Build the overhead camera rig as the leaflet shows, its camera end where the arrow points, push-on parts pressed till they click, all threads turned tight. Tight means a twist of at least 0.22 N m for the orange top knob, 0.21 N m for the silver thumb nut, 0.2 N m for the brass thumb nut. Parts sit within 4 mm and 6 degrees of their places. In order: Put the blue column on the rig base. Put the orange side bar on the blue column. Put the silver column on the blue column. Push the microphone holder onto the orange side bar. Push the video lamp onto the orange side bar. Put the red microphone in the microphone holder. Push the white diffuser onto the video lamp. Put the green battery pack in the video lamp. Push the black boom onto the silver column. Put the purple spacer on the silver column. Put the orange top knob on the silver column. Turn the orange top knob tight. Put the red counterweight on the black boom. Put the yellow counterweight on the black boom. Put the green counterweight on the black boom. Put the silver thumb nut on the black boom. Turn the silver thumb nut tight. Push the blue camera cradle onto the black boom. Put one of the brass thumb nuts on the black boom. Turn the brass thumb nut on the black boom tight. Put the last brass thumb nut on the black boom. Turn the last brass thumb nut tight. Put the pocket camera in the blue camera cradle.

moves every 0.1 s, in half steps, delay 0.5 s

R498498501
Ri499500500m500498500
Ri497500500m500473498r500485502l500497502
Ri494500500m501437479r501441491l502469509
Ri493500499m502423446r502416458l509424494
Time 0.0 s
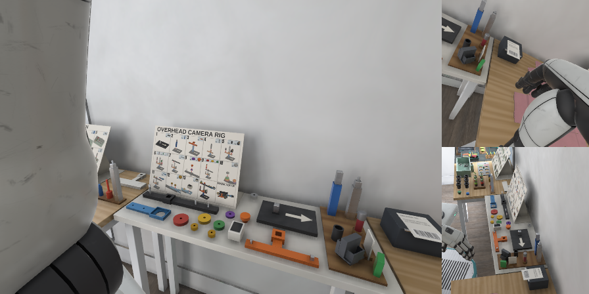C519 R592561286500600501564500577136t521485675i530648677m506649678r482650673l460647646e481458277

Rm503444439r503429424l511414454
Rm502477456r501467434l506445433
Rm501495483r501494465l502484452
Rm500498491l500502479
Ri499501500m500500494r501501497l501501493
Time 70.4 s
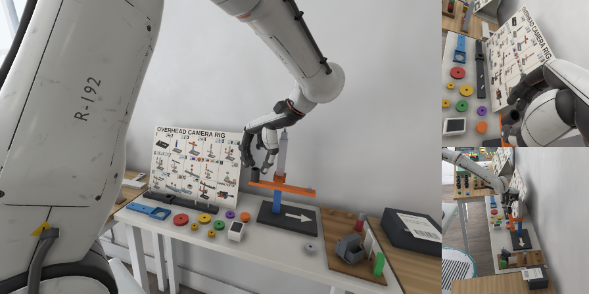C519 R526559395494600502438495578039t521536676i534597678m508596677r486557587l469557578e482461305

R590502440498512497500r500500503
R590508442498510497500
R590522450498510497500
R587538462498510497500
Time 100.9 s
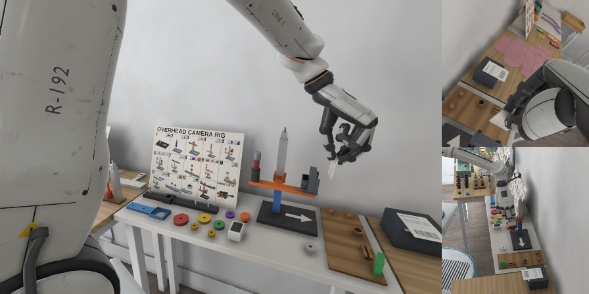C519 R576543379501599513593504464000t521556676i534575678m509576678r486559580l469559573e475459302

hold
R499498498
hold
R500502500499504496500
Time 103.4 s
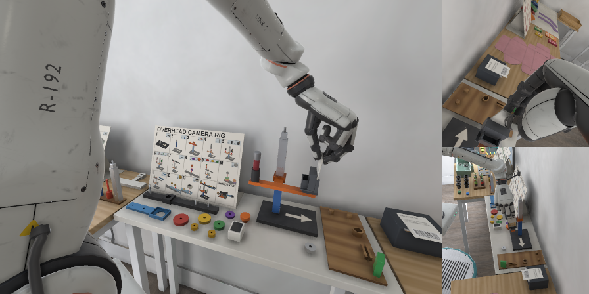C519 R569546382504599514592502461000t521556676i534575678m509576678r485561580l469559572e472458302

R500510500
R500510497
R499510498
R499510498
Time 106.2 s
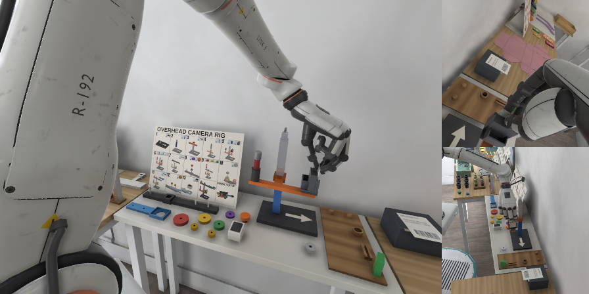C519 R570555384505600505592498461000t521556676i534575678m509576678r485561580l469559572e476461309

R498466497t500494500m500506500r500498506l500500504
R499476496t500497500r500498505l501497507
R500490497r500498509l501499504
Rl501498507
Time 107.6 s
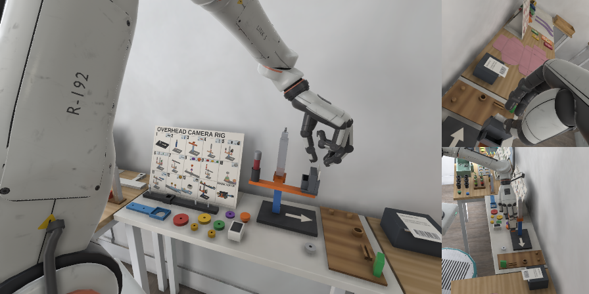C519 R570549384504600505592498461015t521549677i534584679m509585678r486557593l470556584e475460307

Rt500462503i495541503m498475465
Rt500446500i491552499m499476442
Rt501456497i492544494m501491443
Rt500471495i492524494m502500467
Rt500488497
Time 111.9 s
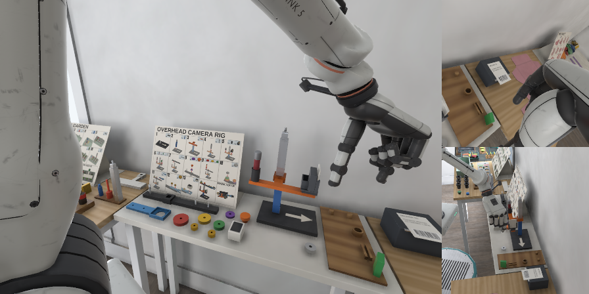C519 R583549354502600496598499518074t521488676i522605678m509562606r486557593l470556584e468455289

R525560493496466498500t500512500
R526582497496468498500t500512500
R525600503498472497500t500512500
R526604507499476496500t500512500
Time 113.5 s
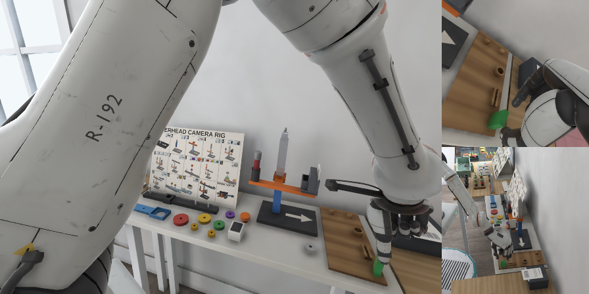C519 R601596351514598489560500580025t522534676i522597677m509562604r486557593l470556584e500467298

R498498501
R497498502
hold
hold
hold
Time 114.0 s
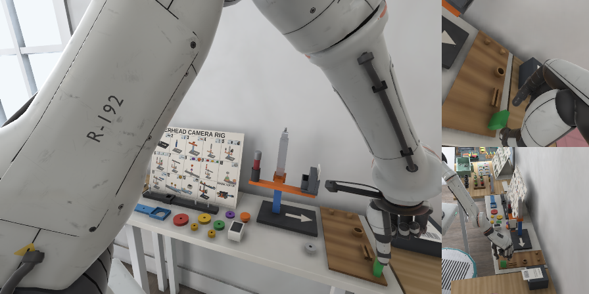C519 R601596351514598490560500580029t521531677i521602678m509562605r486557594l470555584e500467298

R499512498
R500526497
R500530497
R499524498
R497516500
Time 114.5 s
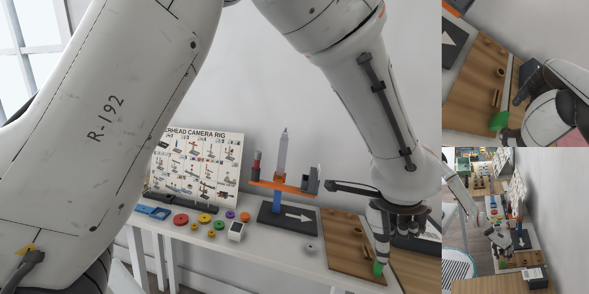C519 R601596351514598490560499580029t521531677i521602678m509562605r486557594l470555584e500467299

R499510498
hold
R499500498
hold
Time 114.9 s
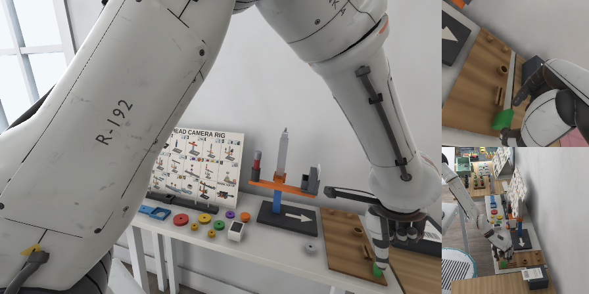C519 R601600351514598490560500580029t521531677i521602678m509562605r486557594l470555584e503469299

hold
Rt500503500i500496500
Rt500506500i500494500
Ri500494500
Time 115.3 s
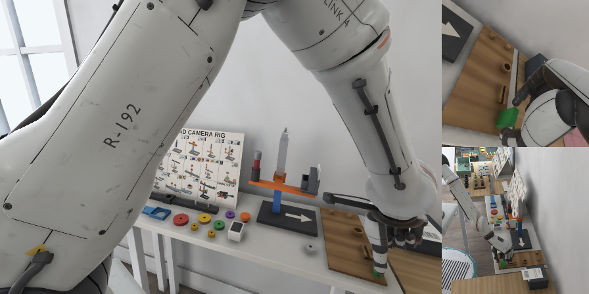C519 R601604351514598490560500580029t521531677i521602678m509562605r486557594l470555584e504470300

Rt500505500i500494500
Rt500504500i500494500
Rt500504500i500494500
Rt499500500i500498499
Rt500505499i500493498m500500499r500500499l500500499
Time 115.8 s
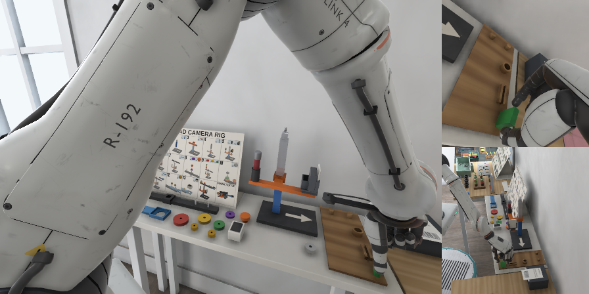C519 R601604351514598490560499580025t522534677i522599678m509562605r486557594l470555584e504470300

Rt501511497i502488496m500499495r500500496l501500496
Rt502516496i502485496
R498496501m500500495r500500496l501501496
R497488500t501515496m500500495r500500496l501501496
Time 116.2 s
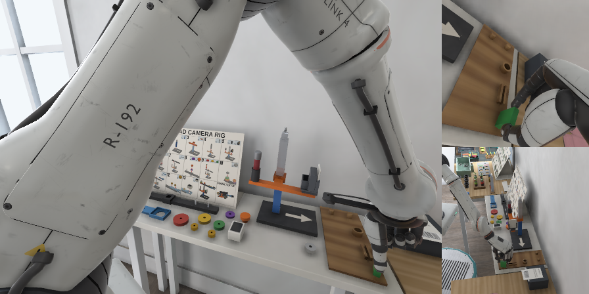C519 R601604351514598490560499580018t522539677i522593679m509562605r486557594l470555584e504470300

R499476498r500501496
R499462498m500500496r500501496l501501497
R496446501i502485496m500500496r500501496l500501497
R489420506
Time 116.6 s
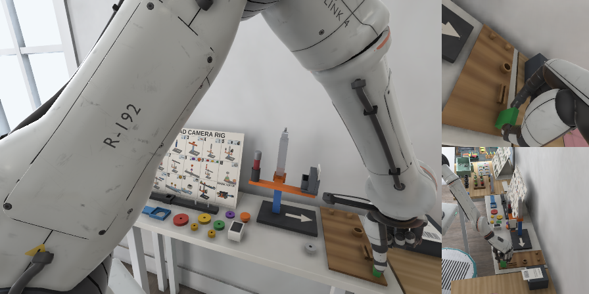C519 R601604351514598490560499580016t522539676i522591678m509561601r486557590l470556581e504470300

R485400510500498500500m500500496r500501496l500501497
R484392512
R483392514500498500500m500501497r499501497l500501498
R480392513500496500500
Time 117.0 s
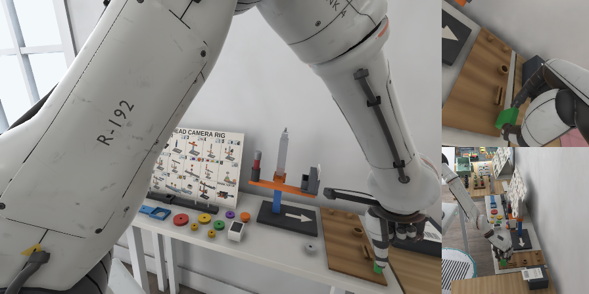C519 R601599351514598490560499580015t522540676i522591678m509561596r486557586l470557577e502469299

R480394513m500502498r499502499l500501499
R481390515501496502500
R478392514501496502500
R472396519500494500500r500502499
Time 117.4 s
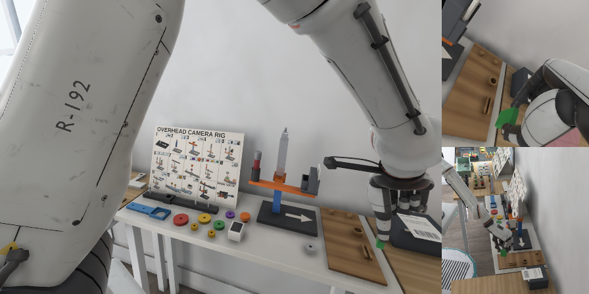C519 R599583353515598491559499581015t522540676i522591678m509561592r486558582l470558574e491462296

R464404528498494501500
R449422542500490500500
R435446556502486499500
R421474565502484499500
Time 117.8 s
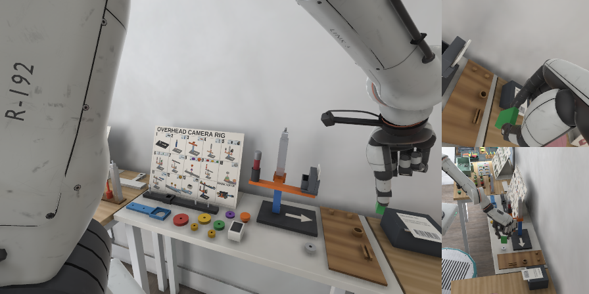C519 R595560356516598491557498582016t522540676i522591678m509563589r486559580l469559572e480458292

R416496568502484499500
R418518570502484499500
R422530566502486499500
R438536551503488500500
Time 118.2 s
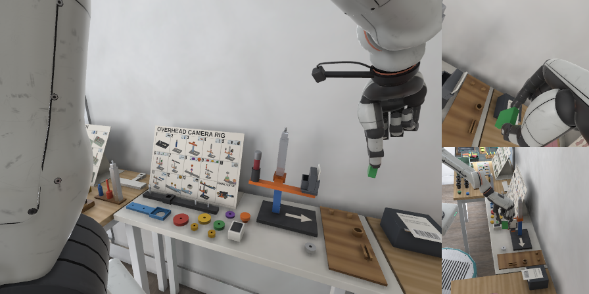C519 R587537363518598492553497585016t522540676i522591678m509564589r486561579l469560572e472456290

R458534533504492499500
R475532517503494500500
R489526506
R498514501
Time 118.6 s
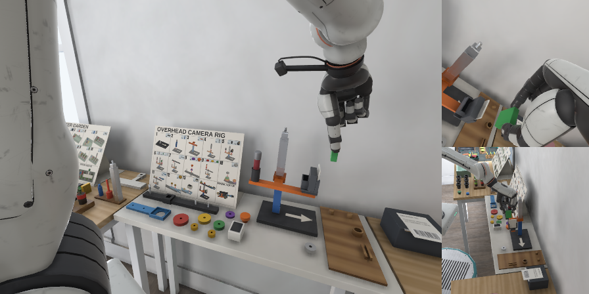C519 R573534376520598495544496590016t522540676i522591678m509564589r486561579l469560572e466455288

hold
hold
hold
hold
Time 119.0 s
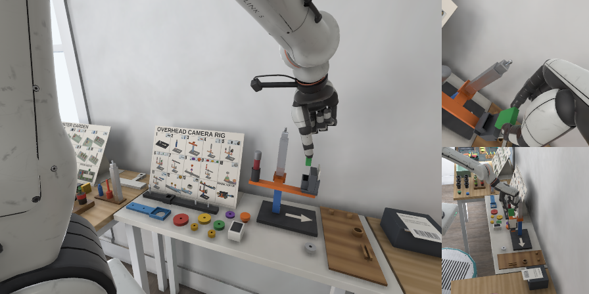C519 R561543386522598497537495593016t522540676i522591678m509564589r486561579l469560572e464455289

R500500497
hold
R500500497
hold
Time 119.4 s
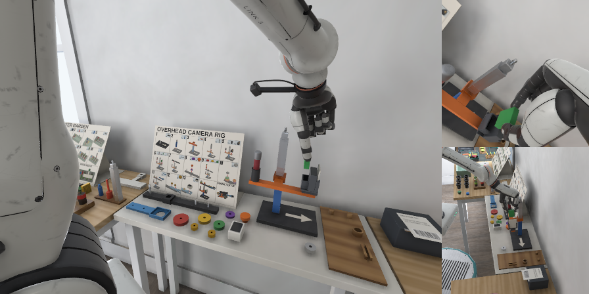C519 R560545387521598497536494593016t522540676i522591678m509564589r486561579l469560572e465455289

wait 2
R501502502497504500500
R501504504493506501500
R501504504
R500504500498502501500
R499504498
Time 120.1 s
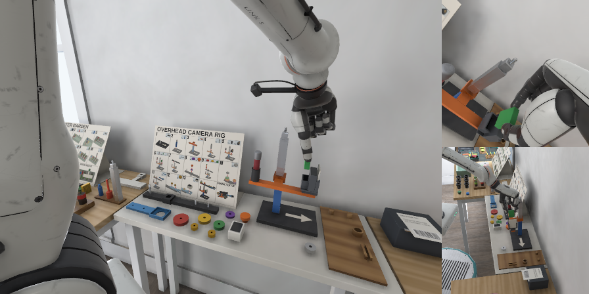C519 R561545387521598498536494593016t522540676i522591678m509564589r486561579l469560572e465455289

R499506498
R500506500
R502504499
R500504497
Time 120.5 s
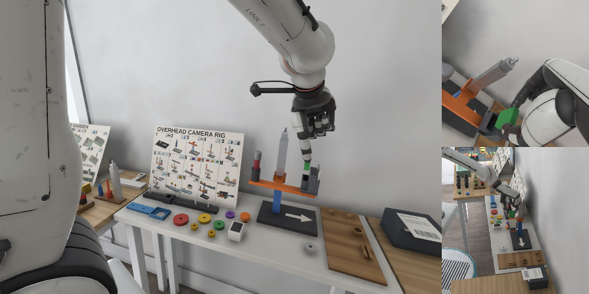C519 R561546387521598494539498592016t522540676i522591678m509564589r486561579l469560572e466455291

R502506496
R503508498
R503510498
R503510498
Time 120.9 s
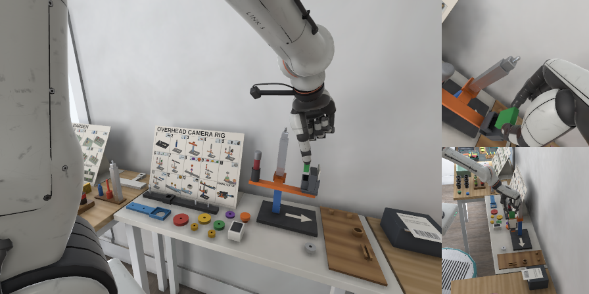C519 R561547387520598494539498592016t522540676i522591678m509564589r486561579l469560572e467455291

R503508498
R500508497
R500508497
R499510498
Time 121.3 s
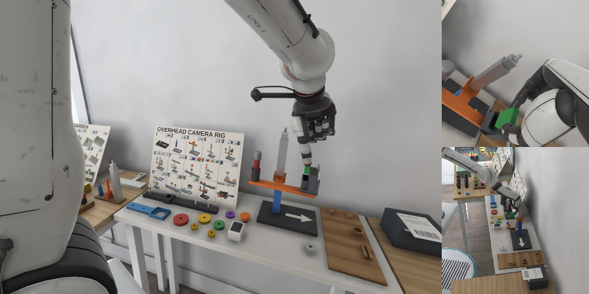C519 R561549387520598494539498592016t522540676i522591678m509564589r486561579l469560572e467455291

R500510500
R499508498
R499506498
R499506498
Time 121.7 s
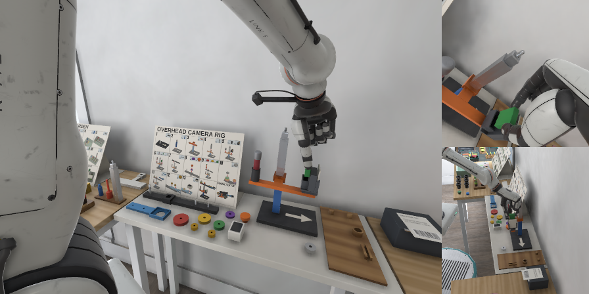C519 R562552387520598494539498592016t522540676i522591678m509564589r486561579l469560572e468456292

R502508499502500503500
R503508498502500506500
R503508498503500508500
R502508499
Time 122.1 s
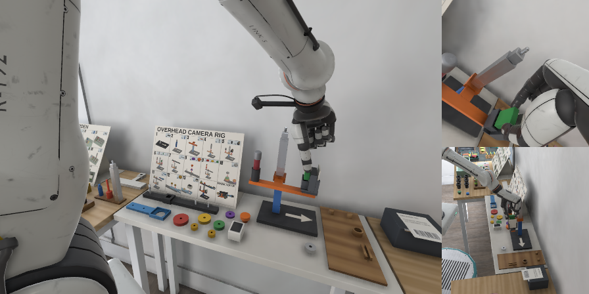C519 R562554387520598494539498592016t522540676i522591678m509564589r486561579l469560572e469456293

R500510497504500505500t502515496
R499510498
R499510498
R499508498
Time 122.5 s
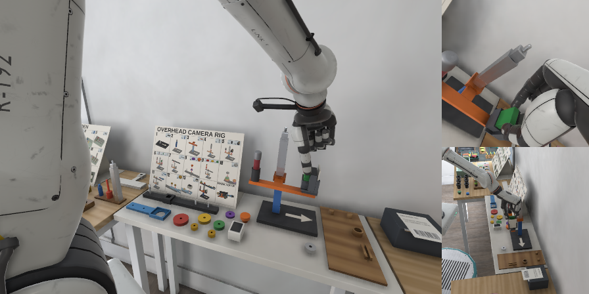C519 R562556387519598495539498592016t522540676i522591678m509564589r486561579l469560572e470456293

R499506498
R499504498
R499504498
R499504498
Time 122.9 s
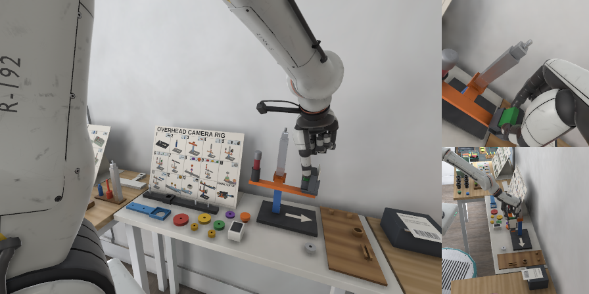C519 R562558387515599497539497592016t522540676i522591678m509564589r486561579l469560572e472456294

R499504498
R499506498
R499508498
R499498498
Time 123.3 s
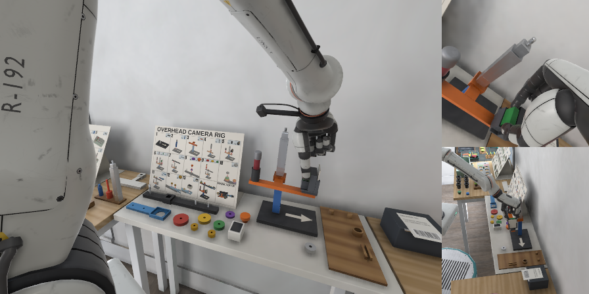C519 R562560387515599497539497592016t522540676i522592678m509564589r486561579l469560572e472457295

hold
hold
hold
hold
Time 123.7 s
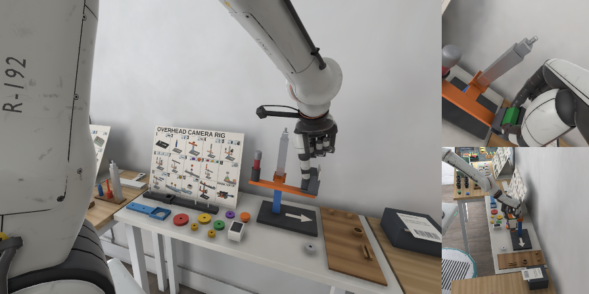C519 R562561387515599497539497592016t522540676i522591678m509564589r486561579l469560572e472457295

hold
R499500498t502512497i501489497
Rt501505499i501496499
Rt500499500i500501500
R499496498498500501500t500499500i500501500
R499492498t500498500i500502500
R500486500t500498500i500502500
R499476498t500495500i500506500m500500502r500499501l500499501
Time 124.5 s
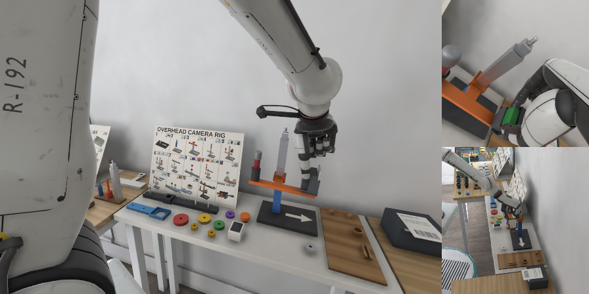C519 R562561387515599497539497592017t522539676i522591678m509564589r486561579l469560572e472457295

R494470499t500495500m500499508r500498506l501498505
R481476505t500497500m500499508r500498505l500498504
R469484509i500502500m499500509r500498509l501498508
R475492507m500500503r500500505l500499505
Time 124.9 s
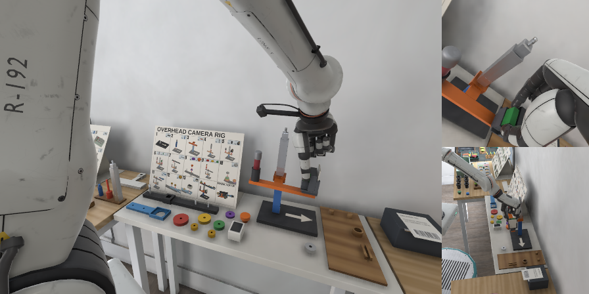C519 R562560387514599496539498592020t521537676i522594678m509564589r486561579l469560572e472457295

Rm500500503r500500505l500500504
Rm500500503r500500503l501500502
Rr500500503l501500502
Rm500500503r500499502l501500502
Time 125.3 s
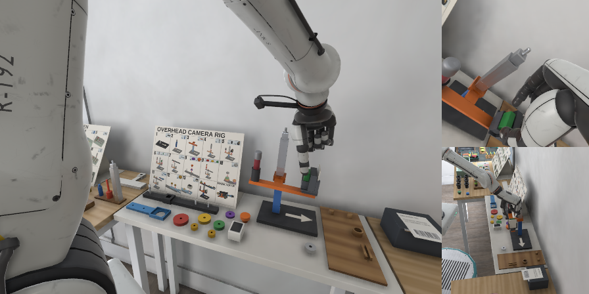C519 R560555388514599496539498592027t521533676i522600678m509562597r486559585l469557576e470456294

Rt500495502i499507502r500499502l500499502
Rt500480503i499521502m500500502
Rt500466502i499537500m500500502l501499501
Rt501464499i501538497
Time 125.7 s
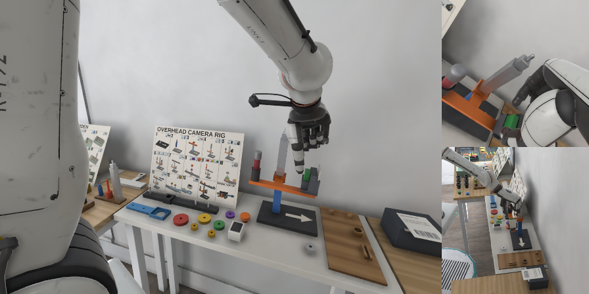C519 R558555389514599496539498592028t521533676i522601678m509562601r486558591l469557582e469456293

Rt500471496i501526496
Rm500500501
hold
hold
R494492482t500502501i500497501
